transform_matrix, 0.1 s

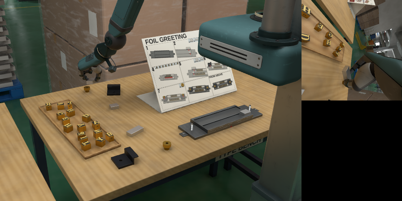R 693 242 965, 41 -28 -86, 56 83 0, 12, tips 15 27 124, 15 64 125, 7 44 66. Base. Camera -449 706 1450, 76 -49 -43, -54 -84 1
matrix: -0.714 0.565 0.414 0.693 0.488 0.825 -0.284 0.242 -0.502 0.000 -0.865 0.965; gripper: 0.012; thumb: 0.015 0.027 0.124; index: 0.015 0.064 0.125; middle: 0.007 0.044 0.066
base: 0.000 0.000 0.000

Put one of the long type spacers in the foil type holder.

matrix: -0.736 0.525 0.427 0.630 0.454 0.851 -0.264 0.250 -0.502 0.000 -0.865 0.960; gripper: 0.000; thumb: 0.015 0.032 0.123; index: 0.016 0.059 0.124; middle: 0.006 0.044 0.066
